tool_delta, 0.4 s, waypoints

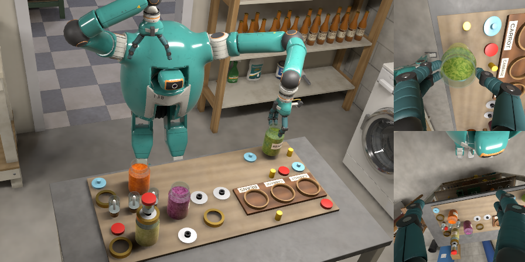R -89 861 1502, 0 100 0, 98 0 21, 126, tips 0 -75 146, 12 74 147, -12 74 147. L 442 1103 1427, 0 100 0, 24 0 -97, 57, tips 0 36 145, 12 -38 146, -12 -38 146. Base. Camera 1259, 7 63 78, 99 -10 0

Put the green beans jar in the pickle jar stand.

R500500500 L510500477500500557485t500467489i500528493m500529493
